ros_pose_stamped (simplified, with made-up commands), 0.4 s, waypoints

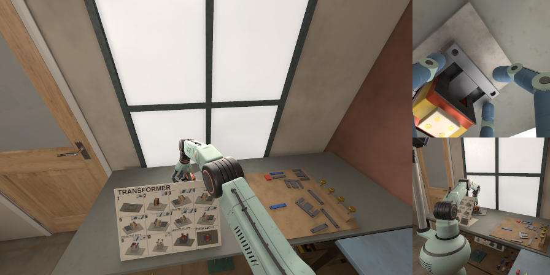R 631 275 69, -9 21 -97, 69 71 9, 69, tips 0 -55 147, 21 12 143, -36 33 146. Base. Camera 57 198 734, 84 -11 -53, -13 -99 0
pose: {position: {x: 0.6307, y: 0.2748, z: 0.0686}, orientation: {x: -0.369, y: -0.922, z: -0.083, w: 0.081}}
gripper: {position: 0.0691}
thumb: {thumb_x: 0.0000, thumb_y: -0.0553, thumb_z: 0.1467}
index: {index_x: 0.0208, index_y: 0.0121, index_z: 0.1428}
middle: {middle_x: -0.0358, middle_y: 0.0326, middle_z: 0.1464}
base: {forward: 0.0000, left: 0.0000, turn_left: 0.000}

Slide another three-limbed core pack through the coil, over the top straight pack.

pose: {position: {x: 0.6342, y: 0.2661, z: 0.0691}, orientation: {x: -0.370, y: -0.922, z: -0.082, w: 0.080}}
gripper: {position: 0.0544}
thumb: {thumb_x: 0.0000, thumb_y: -0.0382, thumb_z: 0.1456}
index: {index_x: 0.0202, index_y: 0.0118, index_z: 0.1422}
middle: {middle_x: -0.0215, middle_y: 0.0122, middle_z: 0.1422}
base: {forward: -0.0001, left: 0.0001, turn_left: 0.000}
